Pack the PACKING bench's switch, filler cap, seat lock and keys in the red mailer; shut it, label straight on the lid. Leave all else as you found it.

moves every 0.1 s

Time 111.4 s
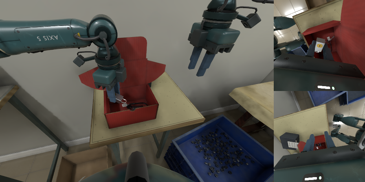C541 R549548330500600500523500403035e607502282 L482573324500600500529500596025e410520304 E500541

L500540500
L499535500
L499530500e499511502
L500525500
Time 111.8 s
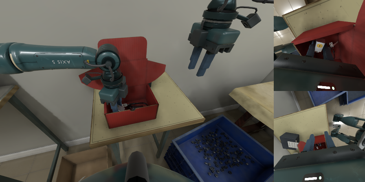C541 R549548330500600500523500403035e607502282 L482587324500600500529500596025e409527306 E500541

L500520500
L500517500500500500510
L500509500500500500509
hold
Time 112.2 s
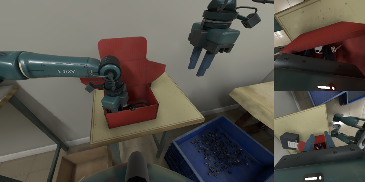C541 R549548330500600500523500403035e607502282 L482596324500600500529500596034e410530306 E500541

hold
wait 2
L500486500
L500471500
L500458500
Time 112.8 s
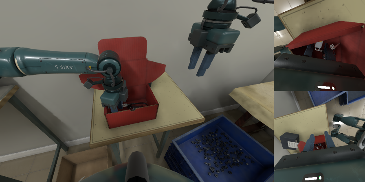C541 R549548330500600500523500403035e607502282 L482590324500600500529500596034e409528306 E500541

L499453500
L496448499501502500500
L491448497501505501509e495474489
L480452494502512502500
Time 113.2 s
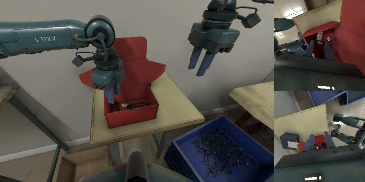C541 R549548330500600500523500403035e607502282 L480568323500600501532499595035e408518302 E500541

L469458493504519502518
L461462495504521502500
L459464500504521503516
L459468510504521503500e476496478
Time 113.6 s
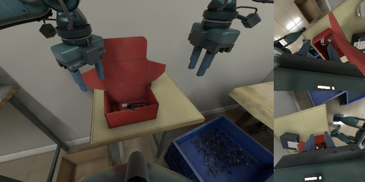C541 R549548330500600500523500403035e607502282 L465551322498600508558495581062e397514293 E500541

L460473521505521503522e481492478
L465483534505521503500e488496486
L472493544505521503521e496504498
L482506550504522503500e503509508
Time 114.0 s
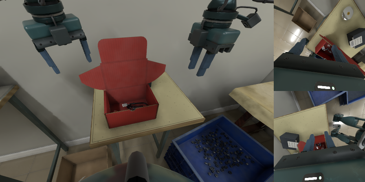C541 R549548330500600500523500403035e607502282 L450543335498599516580493559093e391513288 E500541

L491516552505523503509e508511514
L499523552506524503500e511512517
L505528551506525503500
L508531549506525503500
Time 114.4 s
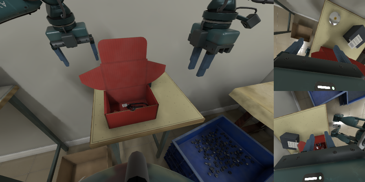C541 R549548330500600500523500403035e607502282 L449552357500597523596493527102e396518294 E500541

L510533547506524503500
L511534545506524503500
L513535544506523503500
L513536543506522502500
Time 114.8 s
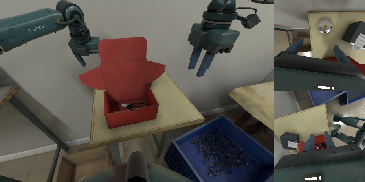C541 R549548330500600500523500403035e607502282 L453566376505596529600497492102e403526302 E500541

L513537540505519502500
L511538532504513501500
L509535522503507501500
L505522511
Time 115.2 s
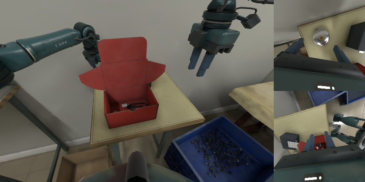C541 R549548330500600500523500403035e607502282 L456579389509594532596500473102e412534308 E500541

hold
hold
hold
L505514503
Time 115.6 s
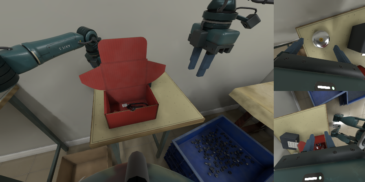C541 R549548330500600500523500403035e607502282 L457583391509594533596500472102e413535308 E500541

L509527506
L509533509
L505529510
L503523507
